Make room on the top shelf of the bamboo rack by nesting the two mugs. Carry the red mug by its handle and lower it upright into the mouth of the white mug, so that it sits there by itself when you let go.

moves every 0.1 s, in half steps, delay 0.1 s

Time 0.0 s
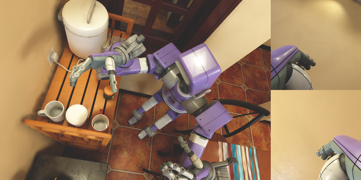C563 R494612302491494401401488510096t515488623i521606624m504606625r487607622e500689359 L559627259429488569559543568096t515512623i521394624m504394625r487393622e610720236

hold
R502492501e505496489 L502492501e512492497
R505474504499500502500e513484475 L505476504499500502500e534474492
R510456507e522470468 L508458506e546456493
R510444507499500502500e528458469 L509446504499500502500e547442496
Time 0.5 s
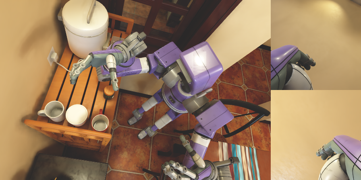C563 R495606303491493401401487510096t515488623i521606624m504606625r487607622e503685354 L560622260429488569559544568096t515512623i521394624m504394625r487393622e616714234

R507440505497500501500e531454472 L505442504497500501500e544438499
R501450503e532460481 L501450503e539446506
R500460500e533468488 L500460500500500500500e534456512
R496464498e535470489 L498464499e535458515
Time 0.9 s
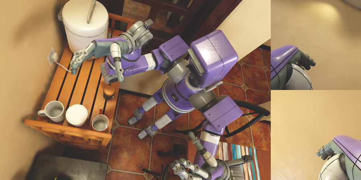C563 R496596304491492401401486510096t515488623i521606624m504606625r487607622e508678351 L561612261429488570559546567096t515512623i521394624m504394625r487393622e622704235

R493470495e542476487 L495470496503500499500e536460517
R488492488503502497500e546492489 L489488491503500497500e538474523
R486510487e531506487 L488506488e529490514
R489512491502500496500e513508490 L490510492502498496500e514500504
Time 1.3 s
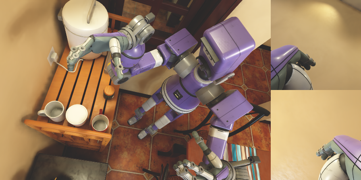C563 R495591303491493401401487510096t515488623i521606624m504606625r487607622e518673348 L560607260429488570559544568096t515512623i521394624m504394625r487393622e632696239

R493510495e500504494
hold
hold
hold
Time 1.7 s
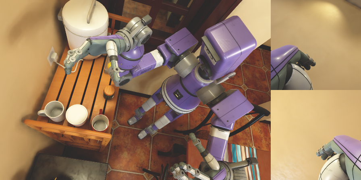C563 R493592302491494401401488510096t515488623i521606624m504606625r487607622e518674347 L559608259429488569559543568096t515512623i521394624m504394625r487393622e632696239

R505498498503500503500
R513498490509498510500
R527496483515496517500
R539498475522492525500
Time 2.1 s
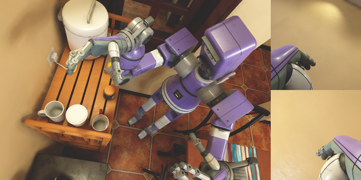C563 R496592300492500400402481508096t515488623i521606624m504606625r487607622e518673347 L559608259429489569559543568096t515512623i521394624m504394625r487393622e632696239

R549502466530490532500
R558508459537488542500
R566514456543486548500e497478503
R571522456548484555500e497474503
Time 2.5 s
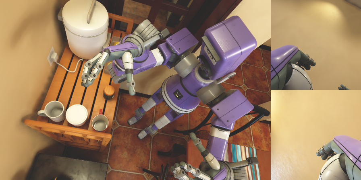C563 R509595292497524403412454491096t515488623i521606624m504606625r487607622e517669348 L559608259429488569559543568096t515512623i521394624m504394625r487393622e632696239

R578530455553482564500e495470507
R578542455557480570500
R574554459562478574500
R569564464564474579500
